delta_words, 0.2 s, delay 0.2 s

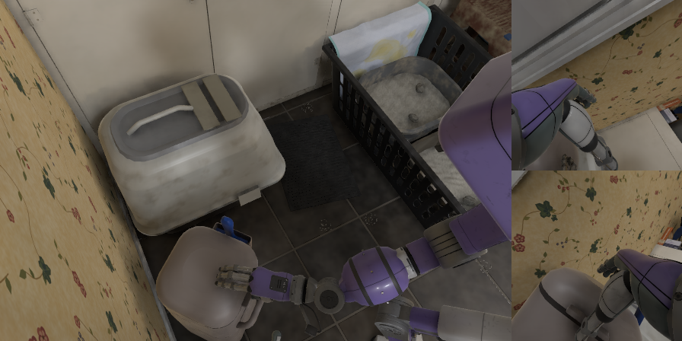R -35 984 231, -69 71 14, -69 -71 14, 96, tips 15 -13 123, 21 106 124, 4 106 125, -13 107 122. L -14 740 77, -23 -9 97, 97 -11 21, 96, tips 15 12 123, 21 -106 124, 4 -106 125, -13 -107 122. Camera 1493, 1 87 50, 100 -1 0

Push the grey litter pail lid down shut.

R down 8 tipaway 0t500501500i500500500m500500500r500500500 L right 0
